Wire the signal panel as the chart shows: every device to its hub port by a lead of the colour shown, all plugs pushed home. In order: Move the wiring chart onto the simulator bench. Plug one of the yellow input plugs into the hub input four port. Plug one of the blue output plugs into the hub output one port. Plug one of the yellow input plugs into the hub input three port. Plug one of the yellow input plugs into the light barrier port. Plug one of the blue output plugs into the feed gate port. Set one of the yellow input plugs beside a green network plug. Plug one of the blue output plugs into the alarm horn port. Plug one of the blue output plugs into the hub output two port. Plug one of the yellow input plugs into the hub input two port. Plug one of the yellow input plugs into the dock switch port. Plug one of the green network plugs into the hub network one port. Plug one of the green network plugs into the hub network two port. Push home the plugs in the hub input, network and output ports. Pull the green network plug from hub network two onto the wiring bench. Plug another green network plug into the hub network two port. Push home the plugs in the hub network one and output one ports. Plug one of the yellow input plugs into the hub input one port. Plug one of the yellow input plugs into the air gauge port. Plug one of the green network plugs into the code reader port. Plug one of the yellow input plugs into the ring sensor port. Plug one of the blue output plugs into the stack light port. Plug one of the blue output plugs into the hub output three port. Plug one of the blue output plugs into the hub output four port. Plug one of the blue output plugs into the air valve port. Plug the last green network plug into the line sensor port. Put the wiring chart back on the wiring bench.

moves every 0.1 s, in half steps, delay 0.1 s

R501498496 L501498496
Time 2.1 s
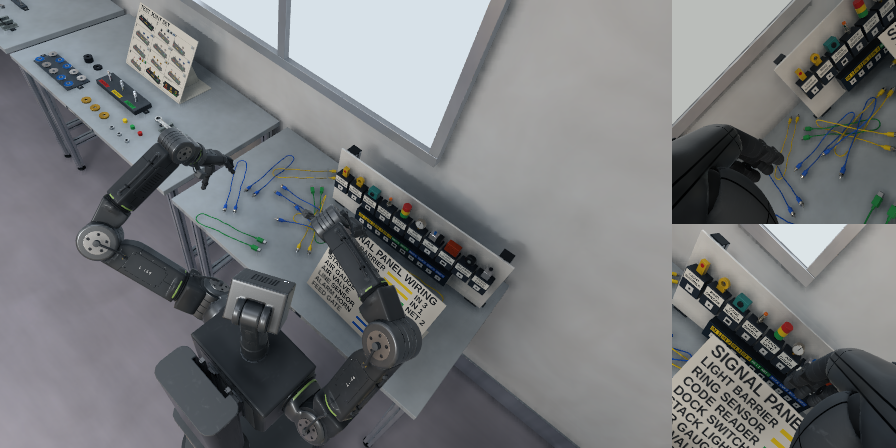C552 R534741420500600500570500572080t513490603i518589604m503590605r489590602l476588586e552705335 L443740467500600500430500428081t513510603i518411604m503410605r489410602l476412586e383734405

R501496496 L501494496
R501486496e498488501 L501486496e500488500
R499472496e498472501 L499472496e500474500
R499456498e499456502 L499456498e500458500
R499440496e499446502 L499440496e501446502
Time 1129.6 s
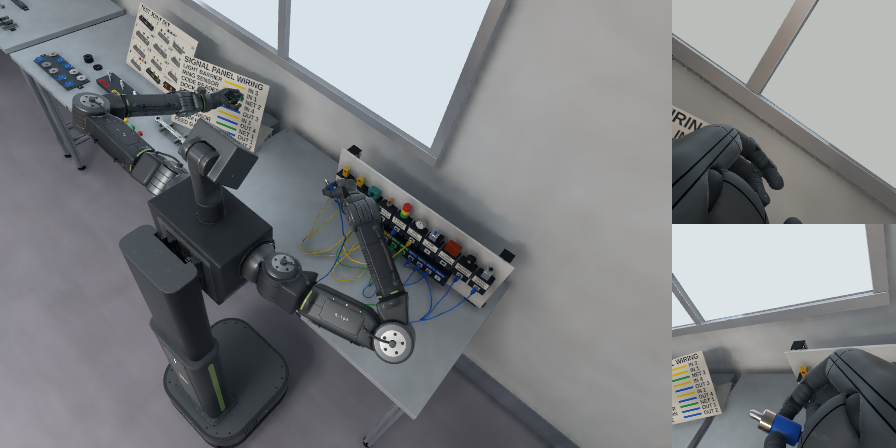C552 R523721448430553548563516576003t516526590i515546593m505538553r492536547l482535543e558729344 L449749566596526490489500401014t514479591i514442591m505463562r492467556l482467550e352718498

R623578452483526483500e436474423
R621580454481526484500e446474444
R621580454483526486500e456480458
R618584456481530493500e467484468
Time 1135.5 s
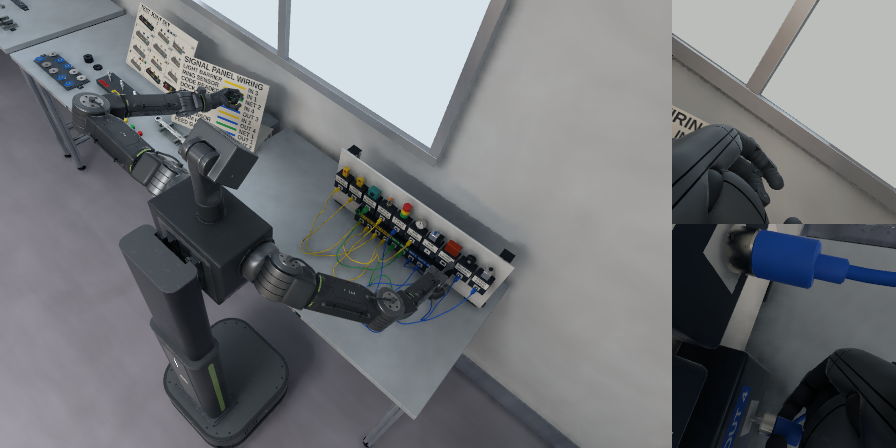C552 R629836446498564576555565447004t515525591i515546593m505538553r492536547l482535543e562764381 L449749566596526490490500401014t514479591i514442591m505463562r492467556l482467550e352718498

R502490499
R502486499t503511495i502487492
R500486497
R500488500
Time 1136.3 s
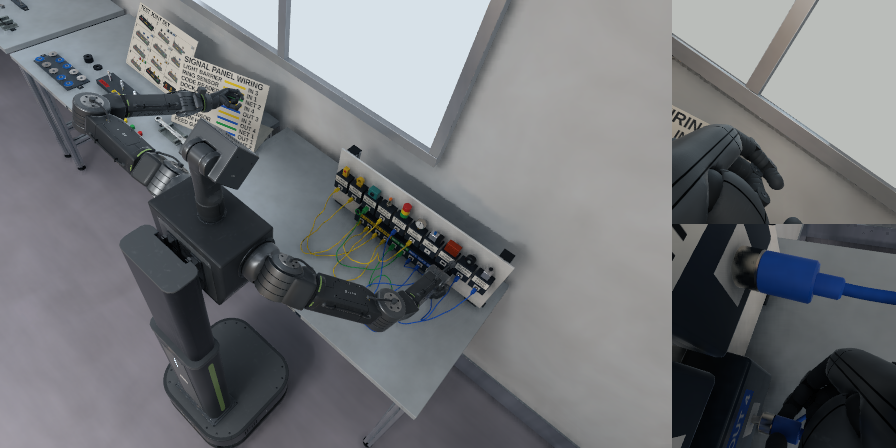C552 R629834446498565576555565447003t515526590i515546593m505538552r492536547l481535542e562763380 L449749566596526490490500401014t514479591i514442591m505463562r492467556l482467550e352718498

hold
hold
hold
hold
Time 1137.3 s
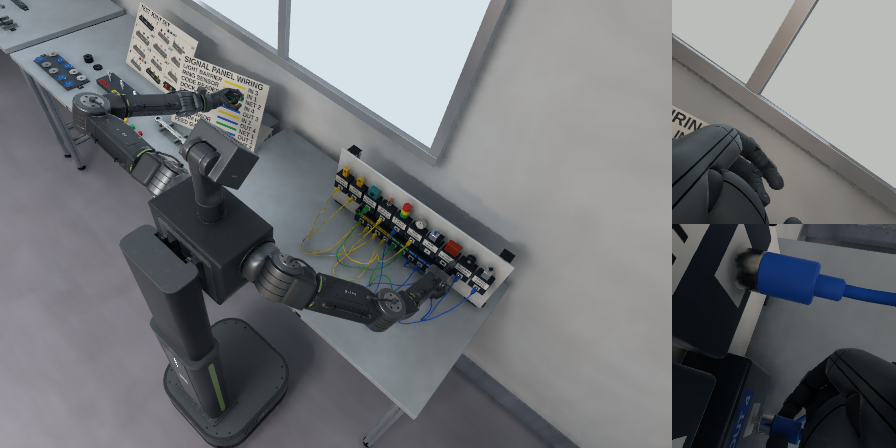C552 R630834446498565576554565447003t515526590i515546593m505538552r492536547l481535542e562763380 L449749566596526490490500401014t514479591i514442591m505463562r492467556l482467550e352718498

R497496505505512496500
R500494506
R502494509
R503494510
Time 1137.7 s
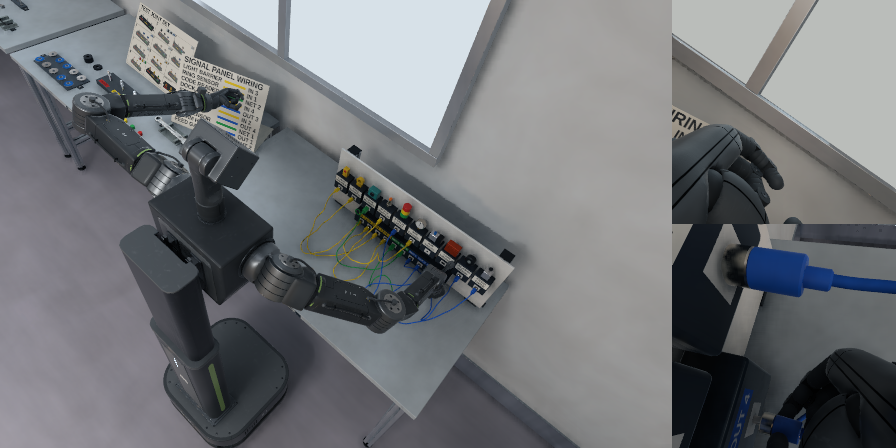C552 R629834446503564577552565445003t515527590i515546593m505538552r492536547l481535542e562763379 L449749566596526490490500401014t514479591i514442591m505463562r492467556l482467550e352718498

R505494512
R506494513
R507494515
R509494516
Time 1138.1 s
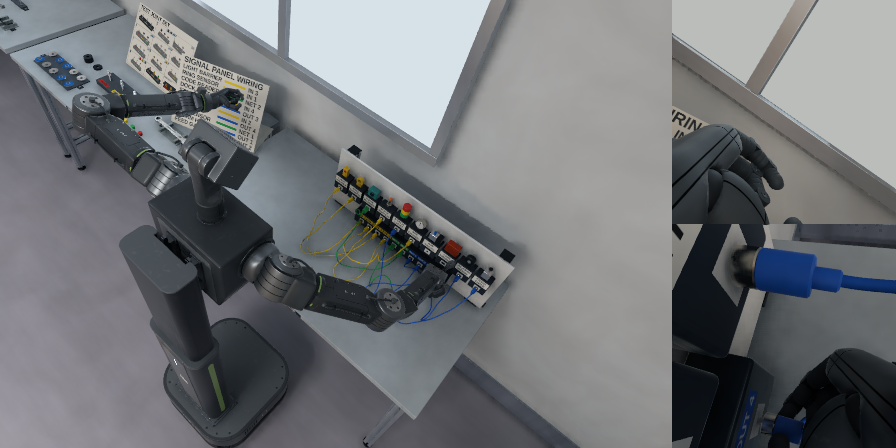C552 R630834447503564577552565445002t514527590i515546593m505538552r492536547l481535542e562763381 L449749565596526490490500401014t514479591i514442591m505463562r492467556l482467550e352718498

hold
hold
hold
hold
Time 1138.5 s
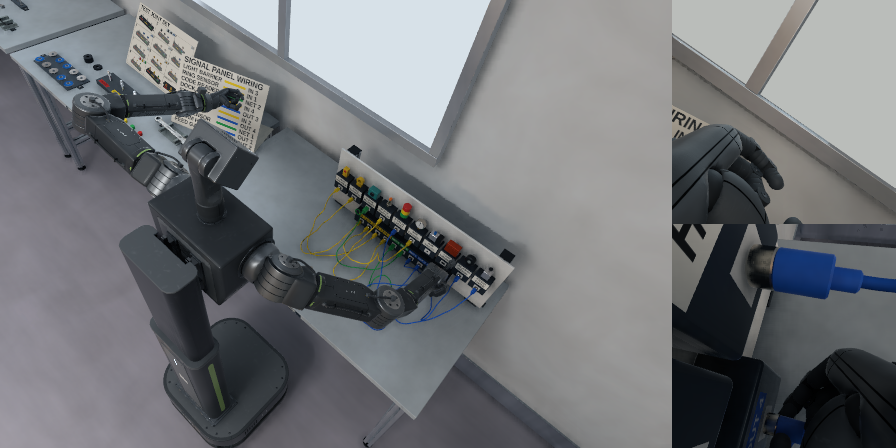C552 R631834448503563577552565445002t513527589i515546593m505538552r492536547l481535542e562764383 L449749566596526490490500401014t514479591i514442591m505463562r492467556l482467550e352719498

Ri504482487
R501494504500500500500t503510496i503488491m500499502r500500501l500500501
R501494502t502503499i501499496m500500504r500499502l501499503
R502496499t501497501i499508498m500499508r500498507l501498506
Rt501496501i499508498m500499506r500498505l501499504
R499500496t501496501i499507499m500500505r500499504
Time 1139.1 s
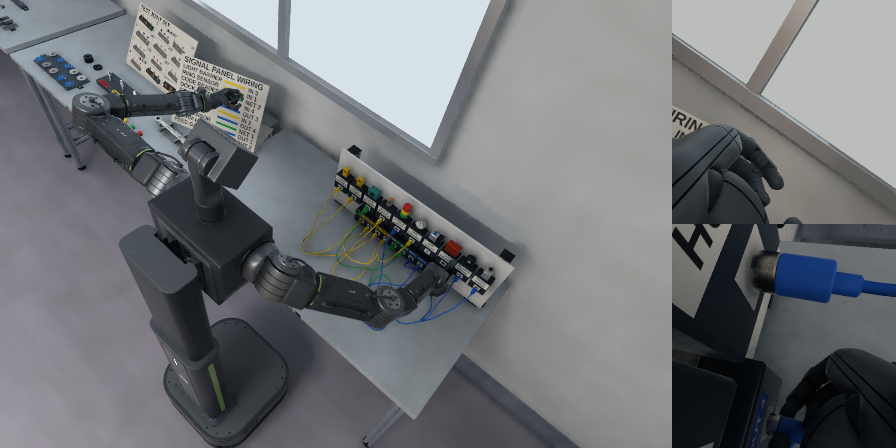C552 R631833448503563577552565445006t514526590i515552592m505537557r492535551l482533547e562763383 L449749566596526490490500401014t514479591i514442591m505463562r492467556l482467550e352719498

Ri500503500m500500504r500500504l500500501
R499504498t501500500m500500505r500500504l500500501
Ri500499500m500500505r500500505l500500501
R500500497t500501500m500501506l500500501
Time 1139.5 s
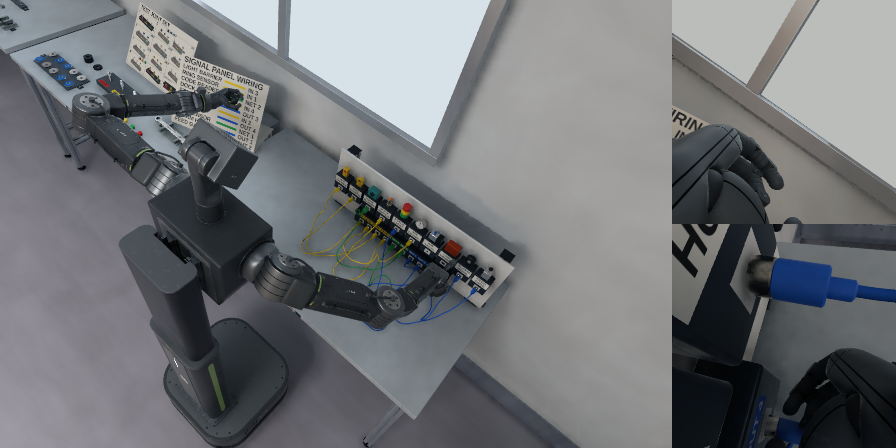C552 R631833448503563577552565445010t515523590i515556591m505536560r492534556l482533548e562763383 L449749566596526490490500401014t514479591i514442591m505463562r492467556l482467550e352719498

R502488487m500501506l500500501
R502474472t499497500i499502500r500500501
R487464448r500500499
R469460427i500502500m499500500r500500498e503458397
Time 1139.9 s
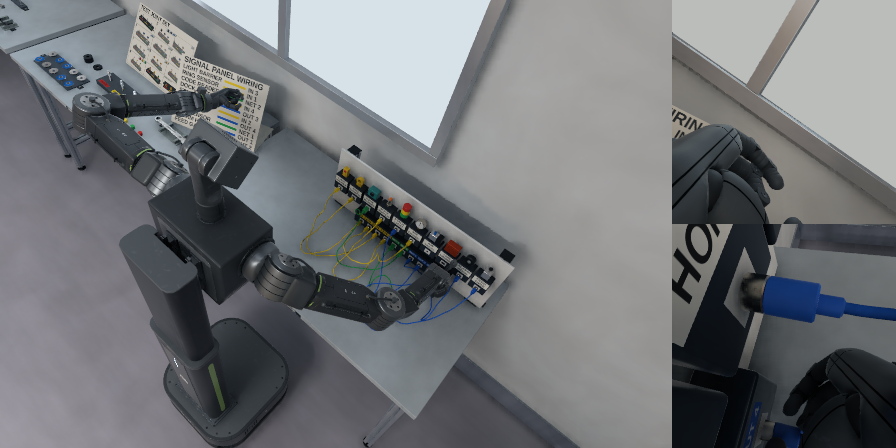C552 R632832446503564577552565444012t514522590i514557591m505537566r492534558l482533549e563763381 L449750566596526490490500401014t514479591i514442591m505463562r492467556l482467550e352719498

R455464423m500500498r500500498e500454392
R454472431r500500498
R465484453m500500498
Rm500500498
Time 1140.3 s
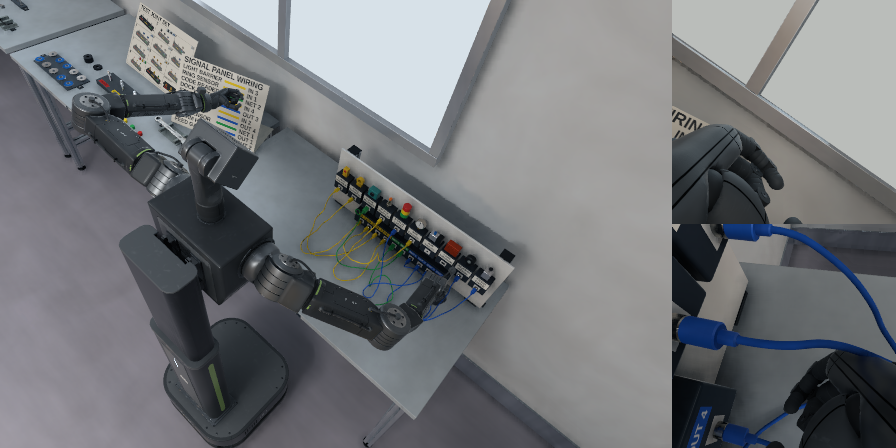C552 R626826435504563577552564444014t514521590i514558591m505537565r492534556l482533549e563756366 L448749565596526490490500401014t514479591i514442591m505463562r492467556l482467550e352718498

hold
hold
hold
hold
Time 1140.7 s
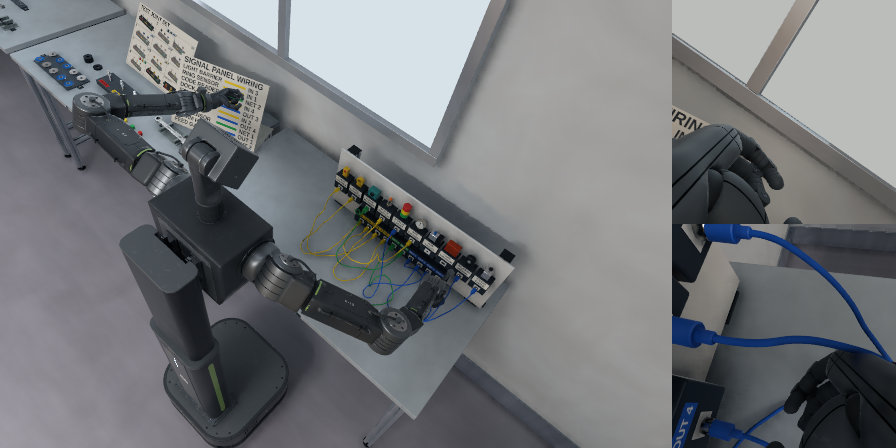C552 R625826433503563577552565444014t514521590i514558591m505537563r492534555l482533549e562755362 L449750566596526490490500401014t514479591i514442591m505463562r492467556l482467550e352719498

hold
hold
R474470491
R447442482
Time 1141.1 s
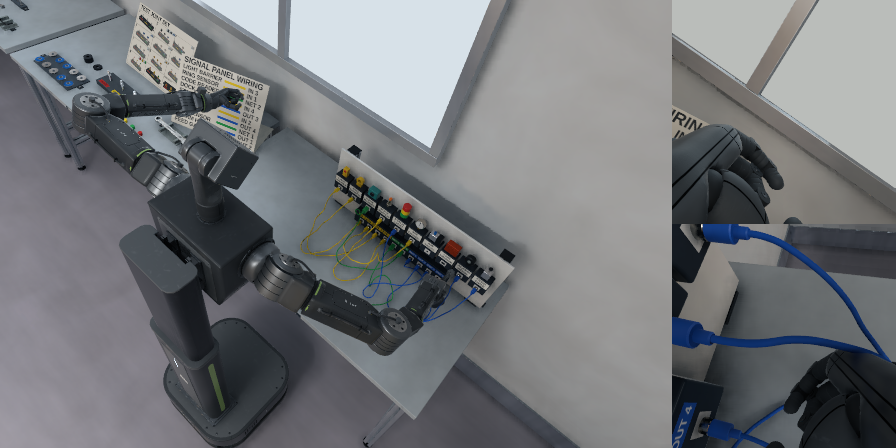C552 R624826433503563577552565445014t514521590i514558591m505537563r492534555l482533549e562755362 L449749566596526490490500401014t514479591i514442591m505463562r492467556l482467550e352718498

R424420473
R411416471500498500500
R413426472497488497500
R421442479495478494500
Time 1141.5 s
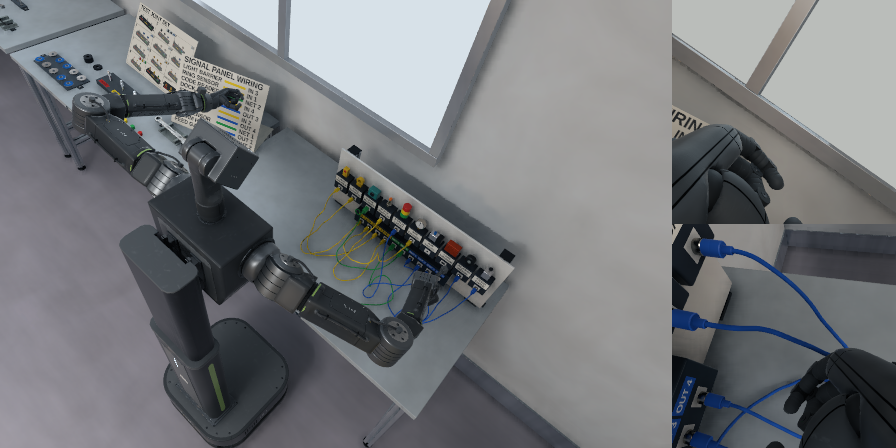C552 R614815430504564577552564444014t514521590i514558591m505537563r492534555l482533549e561748352 L449749566596526490490500401014t514479591i514442591m505463562r492467556l482467550e352718498

R430458483494466490500
R437470488491458487500
R440478488493452485500
R440482488491450484500
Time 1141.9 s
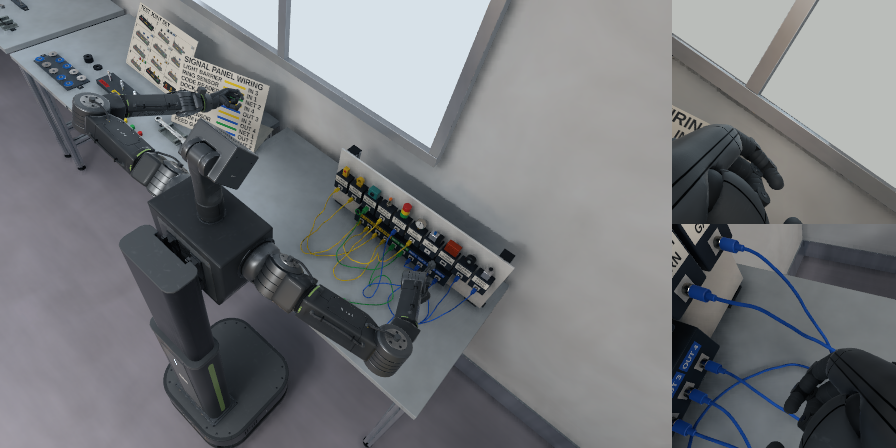C552 R603809427495567574565559451014t514521590i514558591m505537563r492534555l482533549e558741344 L449749566596526490490500401014t514479591i514442591m505463562r492467556l482467550e352719498

R440486488493448482500
R440488488493448482500
R441490490494448481500
R441490490497448481500
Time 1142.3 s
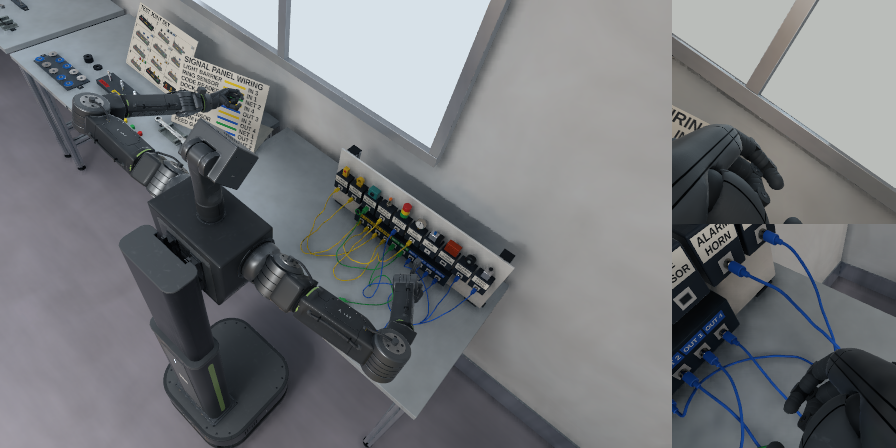C552 R594807426482571568580550469014t514521590i514558591m505537563r492534555l482533549e555736339 L449749566596526490490500401014t514479591i514442591m505463562r492467556l482467550e352719498

R440490488497450481500
R438490490499450480500
R438490490500450482500
R438492490501450480500
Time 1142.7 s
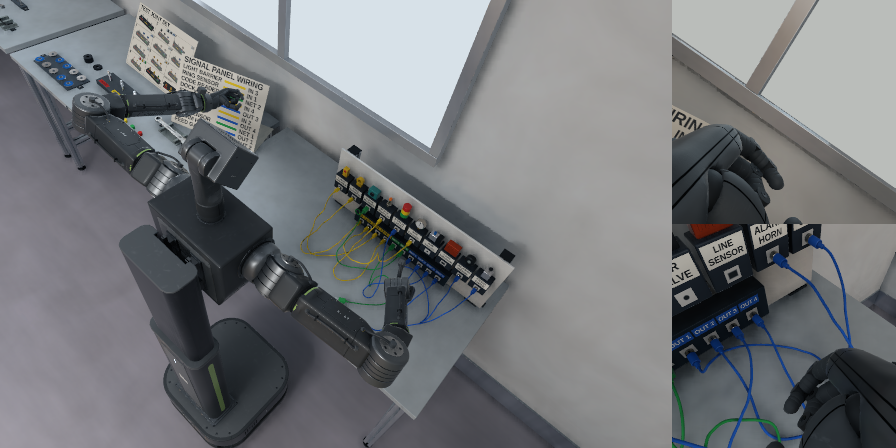C552 R585806424473575561591541491014t514521590i514558591m505537563r492534555l482533549e552732336 L449749566596526490490500401014t514479591i514442591m505463562r492467556l482467550e352719498

R440494491503448482500
R439498494504450480500
R435502498506450482500
R428508502506450482500
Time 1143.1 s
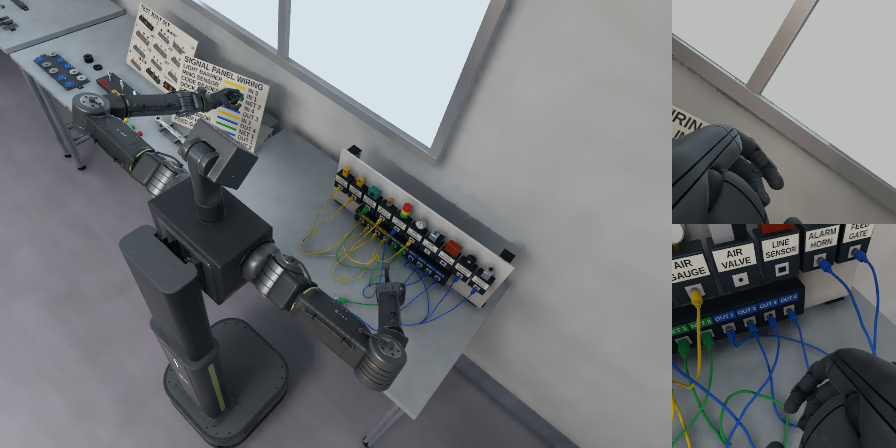C552 R576805423465577553594531516014t514521590i514558591m505537563r492534555l482533549e550729333 L449749566596526490490500401014t514479591i514442591m505463562r492467556l482467550e352719498

R413520512507450481500
R398534519507450481500
R386546530510450481500
R380554535511450482500
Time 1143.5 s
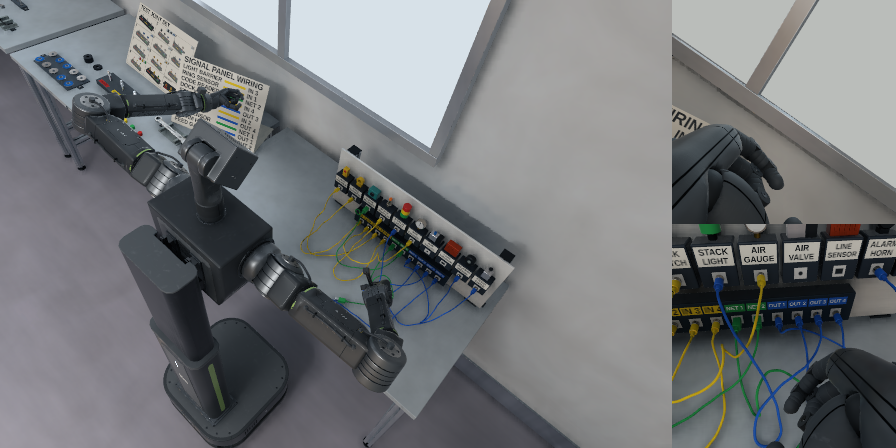C552 R563809425460579546589521540014t514521590i514558591m505537563r492534555l482533549e549728332 L449749566596526490490500401014t514479591i514442591m505463562r492467556l482467550e352719498

R378558539513448484500
R378560542514448485500
R378560542514450485500
R384564540517452486500
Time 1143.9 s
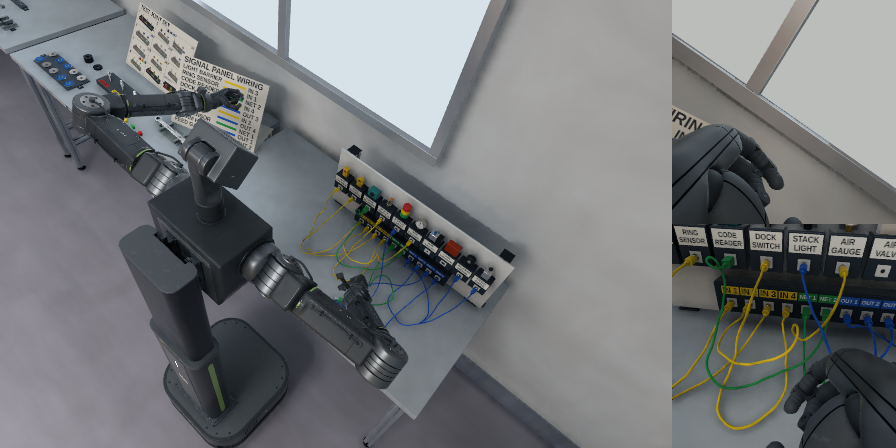C552 R544818431456581540576510564014t514521590i514558591m505537563r492534555l482533549e553737336 L449749566596526490490500401014t514479591i514442591m505463562r492467556l482467550e352719498

R400580534514460488500
R422596525511468491500e508592552
R449600515506480495500
R473590505
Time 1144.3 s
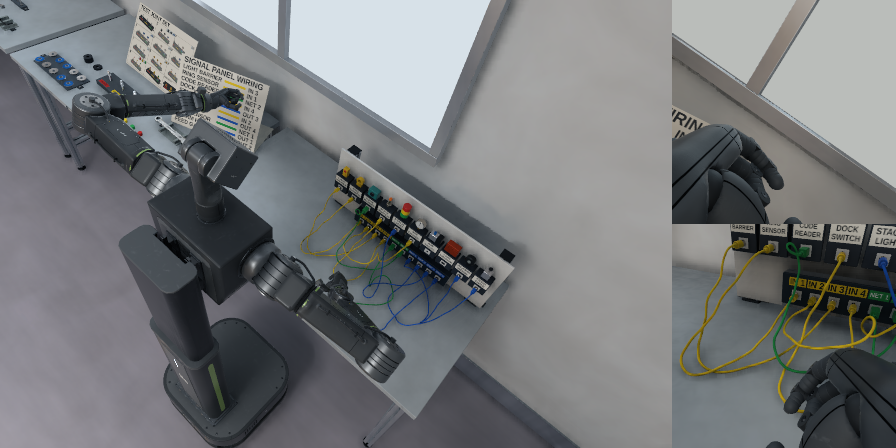C552 R530830436453581536562501579014t514521590i514558591m505537563r492534555l482533549e555750344 L449749566596526490490500401014t514479591i514442591m505463562r492467556l482467550e352719498

R487562500
hold
R499514498
hold
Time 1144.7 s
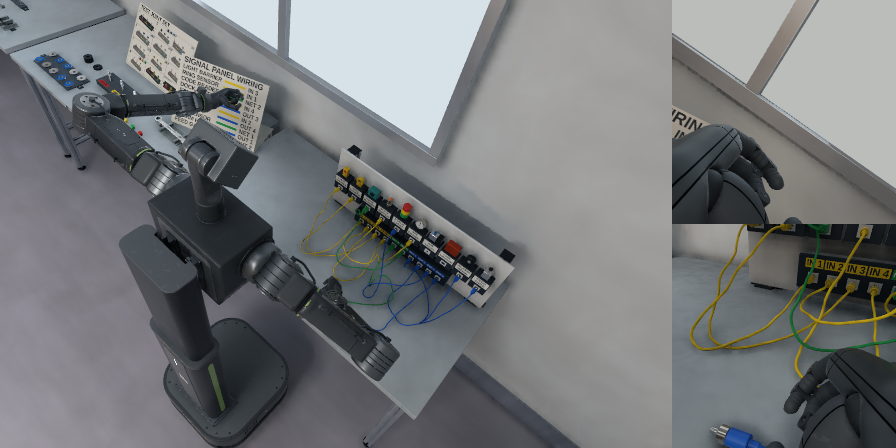C552 R527840437453581535559500580014t514521590i514558591m505537563r492534555l482533549e554759347 L449749566596526490490500401014t514479591i514442591m505463562r492467556l482467550e352719498

hold
R500500497
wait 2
R479502510503492497500
R463506521507486496500
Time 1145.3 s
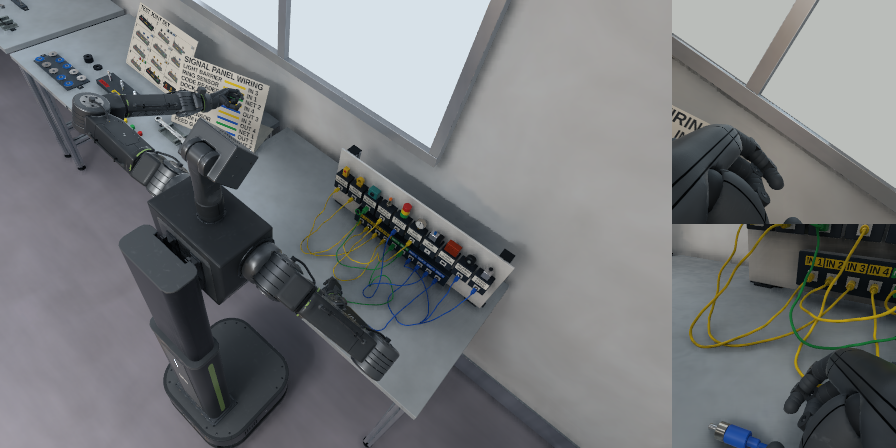C552 R527840437453581535559500580014t514521590i514558591m505537563r492534555l482533549e554759348 L449749566596526490490500401014t514479591i514442591m505463562r492467556l482467550e352719498

R454514526509484495500
R460522524509488495500
R469528516505492496500
R482532510
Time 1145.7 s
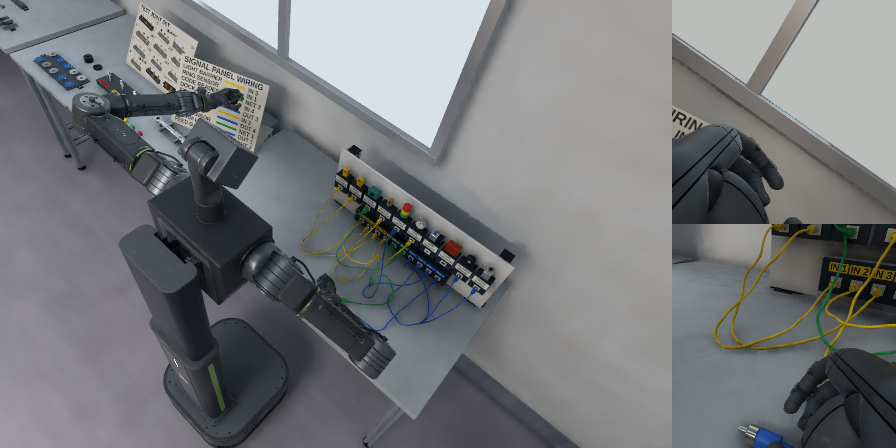C552 R521842441452581534553496585014t514521590i514558591m505537563r492534555l482533549e554764350 L449749566596526490490500401014t514479591i514442591m505463562r492467556l482467550e352719498

R488530505
R494524502
R497514500
R499508498
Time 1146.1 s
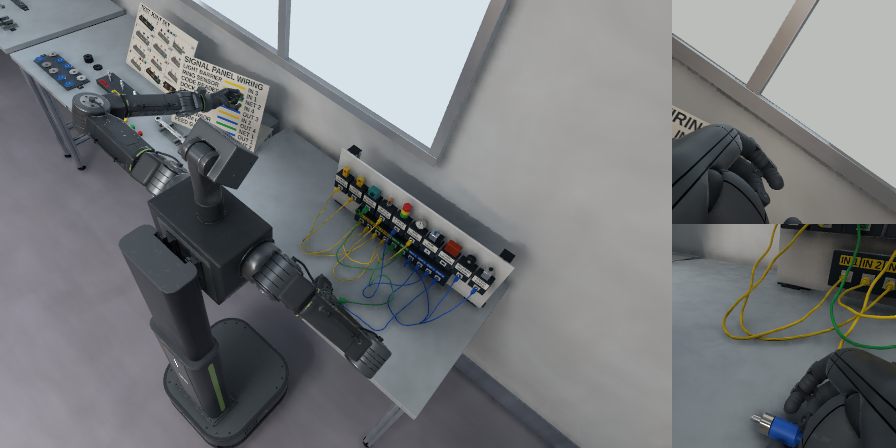C552 R519847442452581534552495585014t514521590i514558591m505537563r492534555l482533549e552768352 L449749566596526490490500401014t514479591i514442591m505463562r492467556l482467550e352719498

hold
Rt500503500i500497500
Rt500505500i500495500
hold
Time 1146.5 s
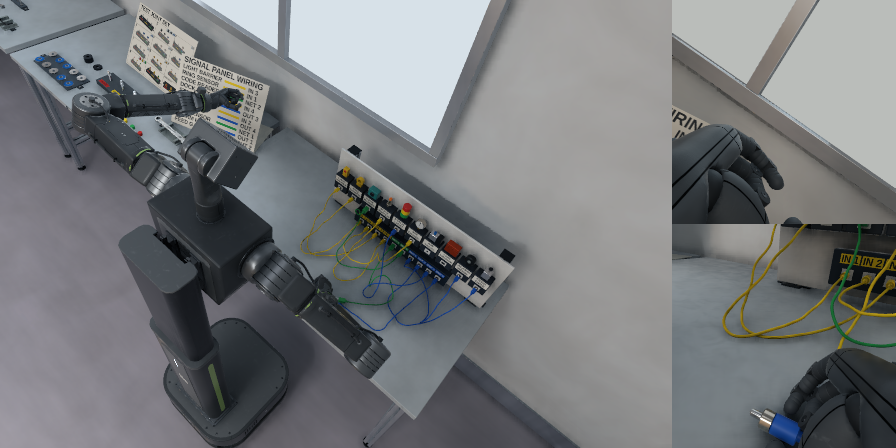C552 R519847442452581534552495585012t515522590i514557591m505537562r492534555l482533549e552769352 L449749566596526490490500401014t514479591i514442591m505463562r492467556l482467550e352719498

Ri501495500
Ri501495500
Rt499497500i500495500
Ri500495500
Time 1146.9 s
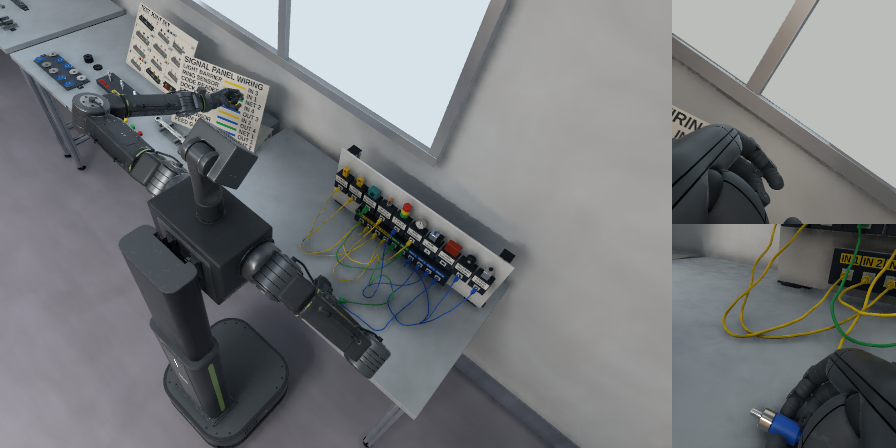C552 R519847442452581534552495585006t515525590i515550592m505537562r492534555l482533549e552769352 L449749566596526490490500401014t514479591i514442591m505463562r492467556l482467550e352719498

Ri500495500
Rt500502500i501498499
Rt500507499i501495497m500500498r500500498l501500499
Rt501511497i502492495m500500497l501500498
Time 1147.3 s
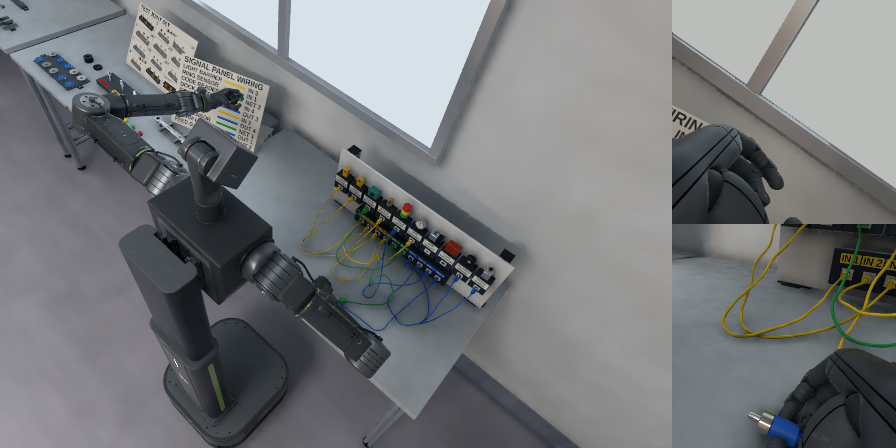C552 R519847442452581534552495585005t515524590i516547592m505537562r492534555l482533549e552769352 L449749566596526490490500401014t514479591i514442591m505463562r492467556l482467550e352719498

Rt501511496i502491494r500500497
Ri501491495m500500497l500500498
Ri500491495r500500498l500500498
Rt500510496m500500497r500500498
